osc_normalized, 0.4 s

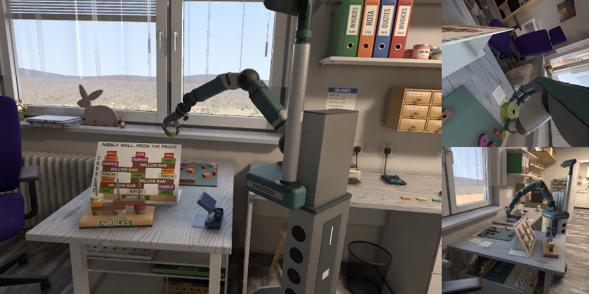R 738 177 1044, 29 -30 -91, 72 69 0, 33, tips 15 22 124, 24 70 126, 6 70 125. Base. Camera -622 975 1341, 74 -63 -23, -64 -77 4

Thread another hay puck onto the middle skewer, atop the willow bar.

[-0.374, 0.405, 0.155, 0.012, 0.004, 0.195, 0.62, 0.000, 0.000, 0.000, 0.000, 0.000, 0.000, 0.000, 0.000, 0.000, 0.000, 0.000, 0.000]
